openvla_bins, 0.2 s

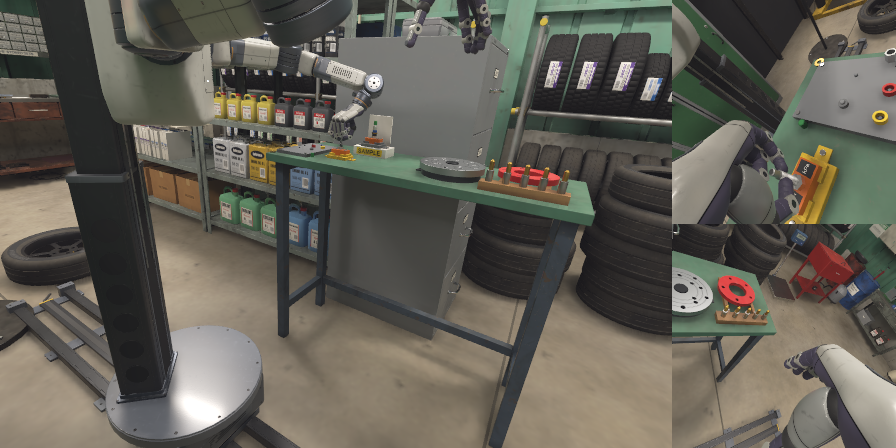R 186 -319 598, -5 93 38, 97 -4 23, 96, tips 15 -12 123, 21 106 124, 4 106 125, -13 107 122, -28 104 102. L 19 -299 1242, -5 92 38, 93 -9 37, 0, tips 18 -36 106, 19 -56 108, 6 -45 63, -10 -43 56, -22 -42 51. Base. Camera 1129, 5 -93 -38

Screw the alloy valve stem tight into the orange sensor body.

128 128 128 128 128 128 255 128 128 128 128 128 128 128 128 128 128 128 128 128 128 128 128 128 128 128 128 128 0 128 133 130 128 123 131 128 128 128 128 129 128 128 128 128 128 128 128
